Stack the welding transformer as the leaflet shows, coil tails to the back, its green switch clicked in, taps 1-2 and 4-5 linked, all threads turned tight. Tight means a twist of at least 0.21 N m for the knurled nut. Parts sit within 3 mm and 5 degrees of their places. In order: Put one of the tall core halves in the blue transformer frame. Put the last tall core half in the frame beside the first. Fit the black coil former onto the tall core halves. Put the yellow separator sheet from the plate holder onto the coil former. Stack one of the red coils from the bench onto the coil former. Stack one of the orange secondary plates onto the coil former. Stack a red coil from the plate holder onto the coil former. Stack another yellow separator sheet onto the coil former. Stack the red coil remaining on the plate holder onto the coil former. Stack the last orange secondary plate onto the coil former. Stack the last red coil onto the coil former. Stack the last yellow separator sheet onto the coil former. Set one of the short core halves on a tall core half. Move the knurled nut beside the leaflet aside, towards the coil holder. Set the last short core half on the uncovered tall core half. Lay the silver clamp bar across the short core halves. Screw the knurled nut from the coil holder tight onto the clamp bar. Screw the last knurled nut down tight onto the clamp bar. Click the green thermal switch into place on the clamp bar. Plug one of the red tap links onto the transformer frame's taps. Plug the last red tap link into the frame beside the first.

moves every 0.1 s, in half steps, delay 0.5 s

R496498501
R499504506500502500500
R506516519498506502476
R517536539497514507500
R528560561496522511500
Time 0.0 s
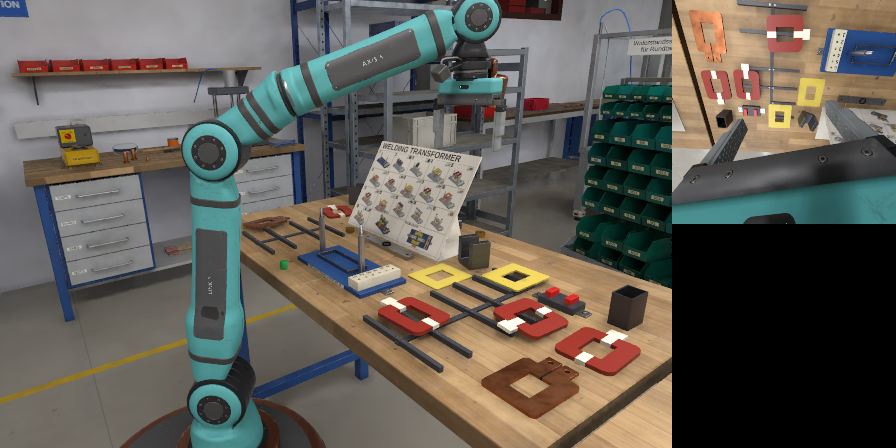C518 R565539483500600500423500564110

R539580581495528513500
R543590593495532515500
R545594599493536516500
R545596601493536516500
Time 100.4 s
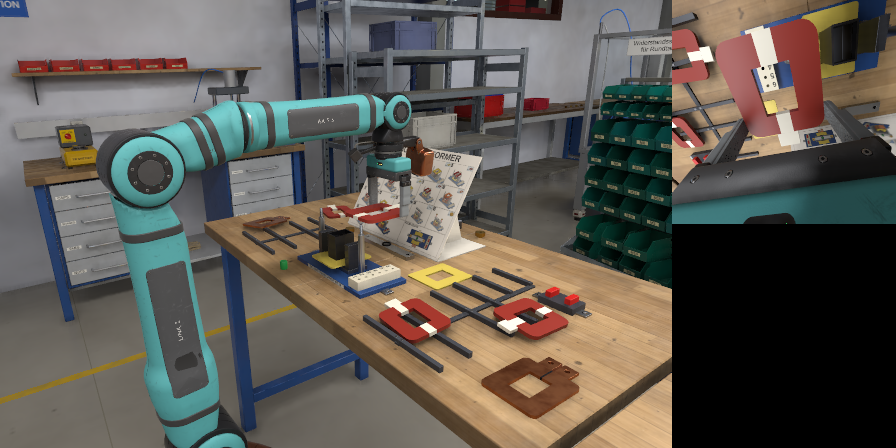C518 R526582526501600500444501583104

R486554511500502502500
R496530501
hold
hold
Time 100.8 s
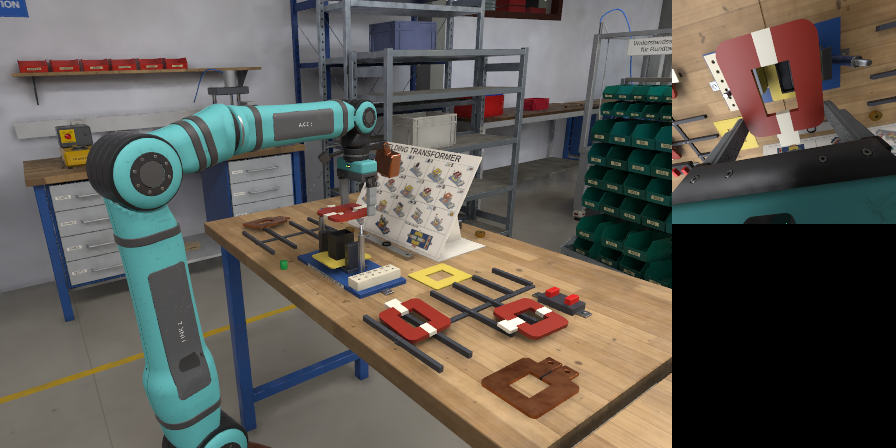C518 R511589540501600500444501583104

hold
hold
hold
R500496498
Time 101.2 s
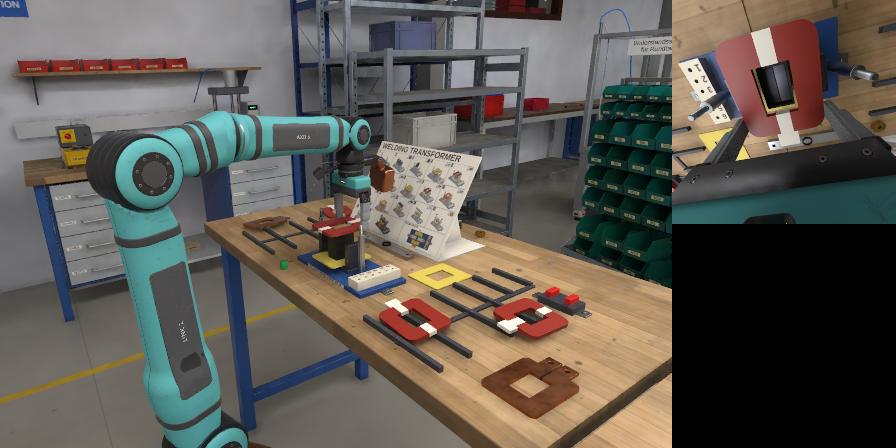C518 R509597542500600500445500584104

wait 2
R499502496
R499506496
R499510496
R500510498
R500510498
R500508498
R500504498
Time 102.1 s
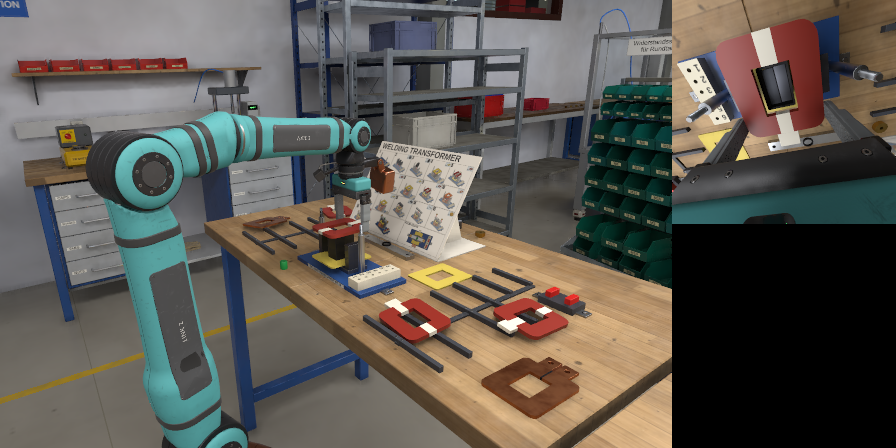C518 R509598541500600500445500584104

hold
hold
R498496498
hold
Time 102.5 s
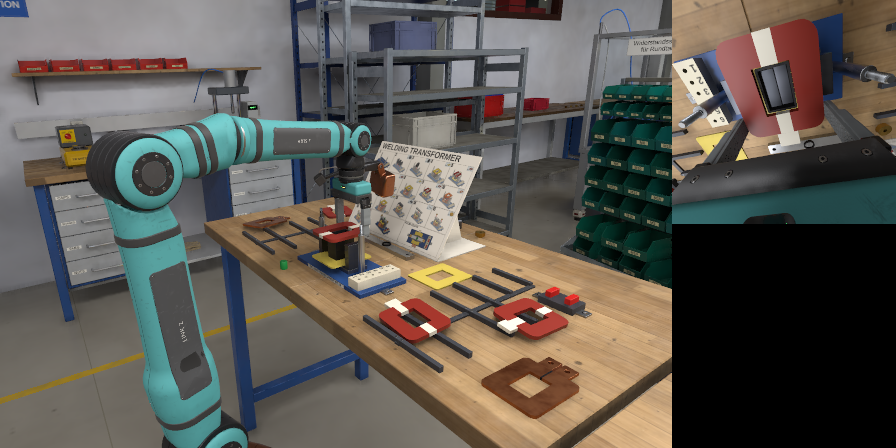C518 R510600541500600500445500584104

hold
R498508498
R498524498
R498538498
R500546498
R498550498
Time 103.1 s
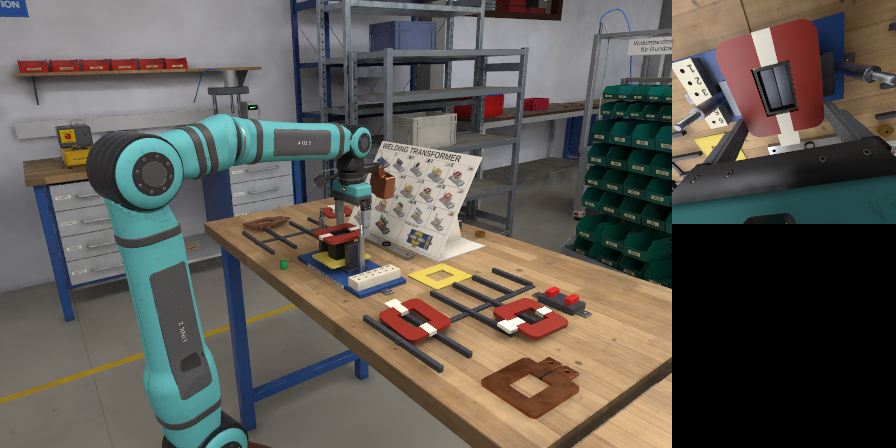C518 R510601541500600500445500584104

R498548498
R498538498
R500526498
R500514498
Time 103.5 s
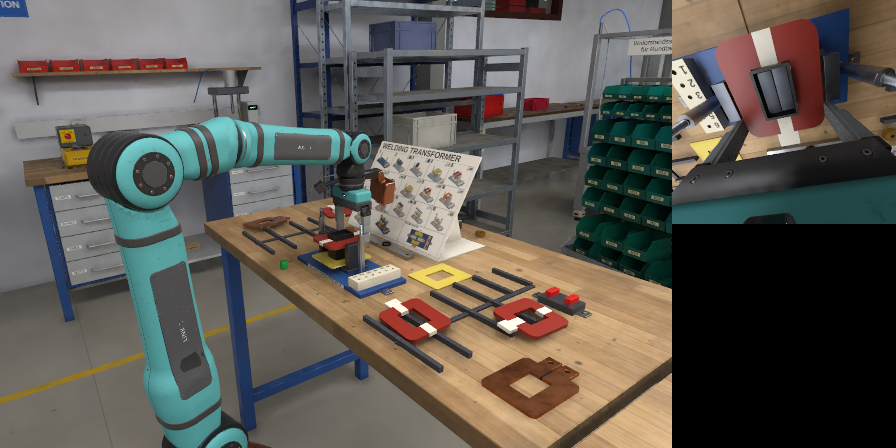C518 R509607541500600500445500584104

hold
hold
R498500498502498500510
hold
